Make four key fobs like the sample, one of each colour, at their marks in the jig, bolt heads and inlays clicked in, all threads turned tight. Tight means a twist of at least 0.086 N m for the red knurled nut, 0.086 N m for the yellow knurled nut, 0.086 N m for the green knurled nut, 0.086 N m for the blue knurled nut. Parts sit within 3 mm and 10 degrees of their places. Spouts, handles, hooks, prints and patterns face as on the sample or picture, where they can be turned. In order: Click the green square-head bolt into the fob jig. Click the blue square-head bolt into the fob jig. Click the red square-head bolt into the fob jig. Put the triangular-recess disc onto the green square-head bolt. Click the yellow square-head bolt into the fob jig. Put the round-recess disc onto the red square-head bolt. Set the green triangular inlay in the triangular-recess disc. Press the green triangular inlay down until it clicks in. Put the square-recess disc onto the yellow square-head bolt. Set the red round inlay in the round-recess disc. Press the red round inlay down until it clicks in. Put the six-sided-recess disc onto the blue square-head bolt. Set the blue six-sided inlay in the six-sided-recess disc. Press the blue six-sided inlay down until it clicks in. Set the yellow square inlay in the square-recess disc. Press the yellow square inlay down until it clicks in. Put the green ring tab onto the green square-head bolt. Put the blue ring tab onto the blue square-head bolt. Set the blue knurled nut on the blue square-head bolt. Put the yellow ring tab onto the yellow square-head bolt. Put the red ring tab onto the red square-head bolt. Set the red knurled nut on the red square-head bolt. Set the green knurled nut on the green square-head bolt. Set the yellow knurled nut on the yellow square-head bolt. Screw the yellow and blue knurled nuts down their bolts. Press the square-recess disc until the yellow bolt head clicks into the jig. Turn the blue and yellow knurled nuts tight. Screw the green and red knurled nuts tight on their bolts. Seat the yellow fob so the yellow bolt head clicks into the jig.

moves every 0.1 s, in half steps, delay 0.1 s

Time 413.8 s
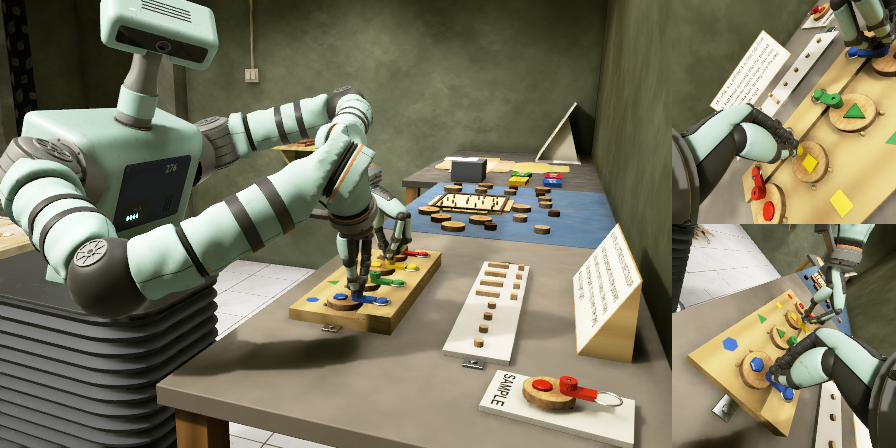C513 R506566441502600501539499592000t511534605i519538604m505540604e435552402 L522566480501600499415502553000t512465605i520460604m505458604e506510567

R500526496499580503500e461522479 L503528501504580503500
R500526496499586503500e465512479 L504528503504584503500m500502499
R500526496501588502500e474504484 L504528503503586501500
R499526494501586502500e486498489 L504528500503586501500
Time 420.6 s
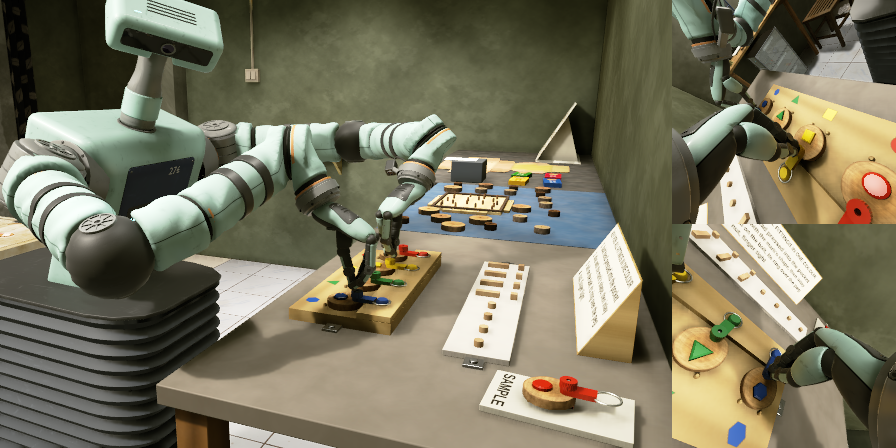C513 R506565441500600500588500452000t512536605i520539605m505540605e436543400 L523565481500600500561499579000t512465605i520460605m506458606e509526563

Rt501505498i499500500
Rt501507498i499498500m500498499 Lt501496499
Rt501507497i499497499 Lt501495498m500501499
R500504500t500506498 L498504501t501494498m500502500
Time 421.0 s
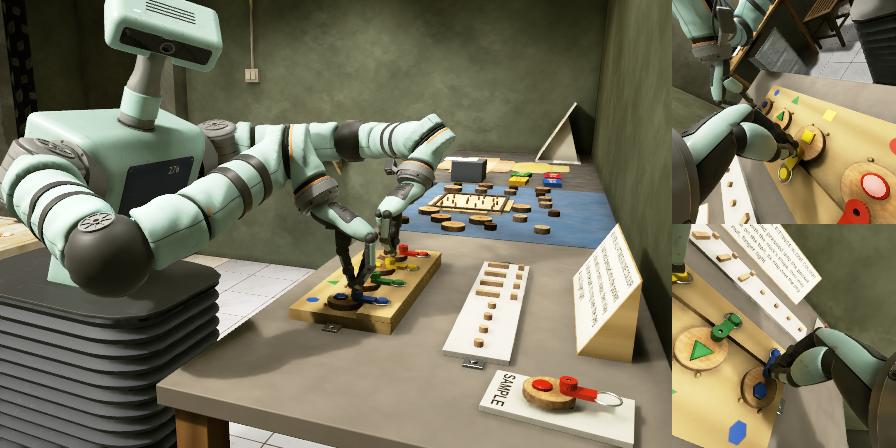C513 R506565441500600500588500452000t513536605i520541605m506541605e436543400 L523565481500600500561500579000t512465605i519460605m506458605e509526564

R500506500t500502500i500499500m499499500 L498506501t501496499m500501500
Rt501503499
Rt501503499
Ri500501500m500500499 Lt501497499
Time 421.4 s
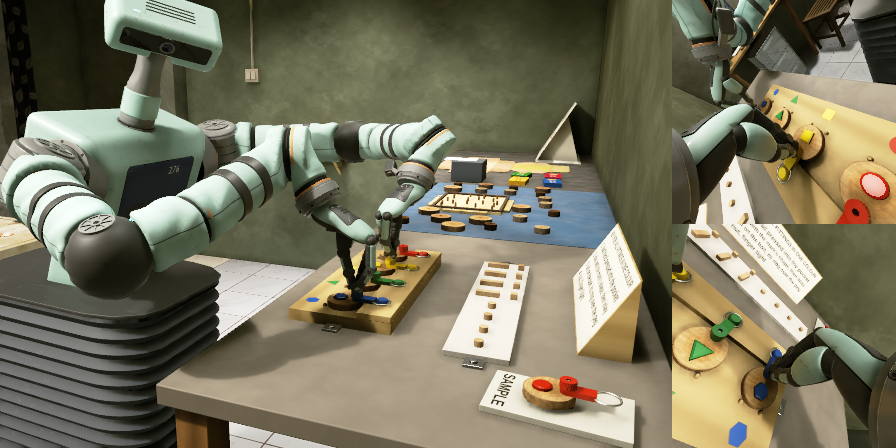C513 R506566441500600500588499452000t512535605i520541605m505541606e436544401 L523565481500600500561500579000t512465605i519460605m506458605e509526564

Rm500499499 Li501498501
Rt500503499 Lm499500500
Rt500504499 Lt500497499
Lt500497499
Lt500497499m500501500
R498490501t501503499m500500499 L498490501t500498499
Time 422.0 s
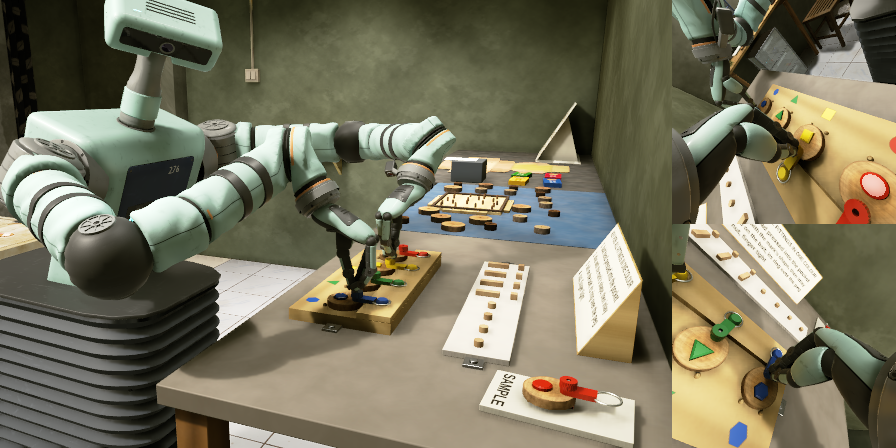C513 R506566441500600500588500452000t512535605i519540605m505542605e436544401 L523566481500600500561500579000t512464605i520458606m505458605e509526564

R498476501t500499499i501505501m500503500 L498476501t500501500i500498500m501498500
R496476502t500496499i502509501m500505500 L498476501t500504500i500494500m500495500
R496488502t500495499i501506500m500505500 Lt500505500m500495500
Rt501497500i501507500
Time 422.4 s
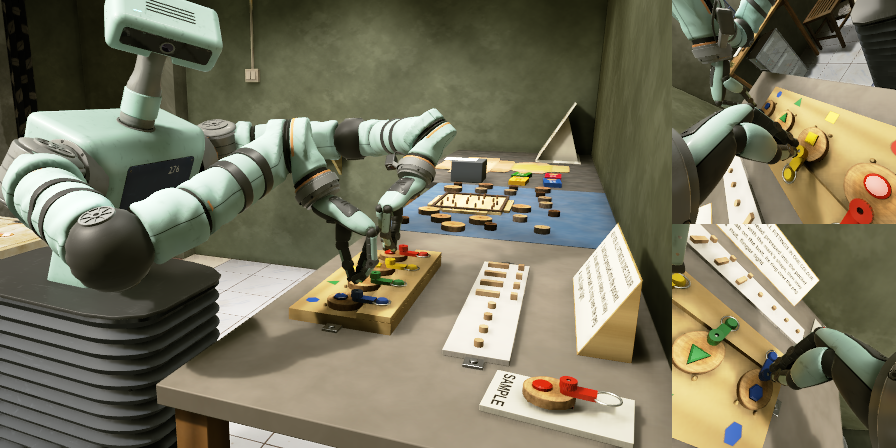C513 R506562441500600500588500452000t512533604i520543606m505545605e436541400 L523562481500600500561500579000t512466605i520456606m505455605e508524563

Lt500502500
Ri500502500m500501501 Li500499500
hold
L496496502
